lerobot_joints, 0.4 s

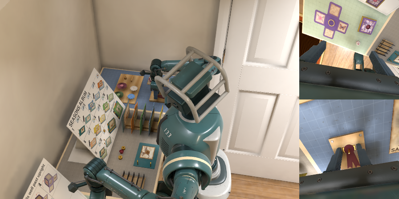R joints 104 126 -115 116 -104 81 2, 179 -546 23, 0 0 -100, -17 -99 0, 36. L joints -12 122 27 116 124 -87 36, 356 322 283, 0 0 -100, 0 -100 0, 110. Torso joints 356. Base. Camera 143 1019 1461, 4 -73 -69, -100 -3 -2
{"right_j1.pos": 104.1, "right_j2.pos": 126.2, "right_j3.pos": -115.5, "right_j4.pos": 116.0, "right_j5.pos": -103.6, "right_j6.pos": 81.4, "right_j7.pos": 2.2, "right_grip.pos": 33, "left_j1.pos": -12.0, "left_j2.pos": 122.4, "left_j3.pos": 27.2, "left_j4.pos": 116.0, "left_j5.pos": 123.8, "left_j6.pos": -86.7, "left_j7.pos": 36.3, "left_grip.pos": 100, "t1.pos": 355.9, "forward.pos": 0.0, "left.pos": 0.0, "turn_left.pos": 0.0}

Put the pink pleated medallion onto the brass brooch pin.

{"right_j1.pos": 104.8, "right_j2.pos": 125.9, "right_j3.pos": -108.9, "right_j4.pos": 117.0, "right_j5.pos": -100.6, "right_j6.pos": 88.1, "right_j7.pos": 2.3, "right_grip.pos": 33, "left_j1.pos": -12.1, "left_j2.pos": 122.5, "left_j3.pos": 27.2, "left_j4.pos": 116.0, "left_j5.pos": 123.8, "left_j6.pos": -86.7, "left_j7.pos": 36.3, "left_grip.pos": 100, "t1.pos": 356.1, "forward.pos": -0.1, "left.pos": 0.2, "turn_left.pos": 0.0}
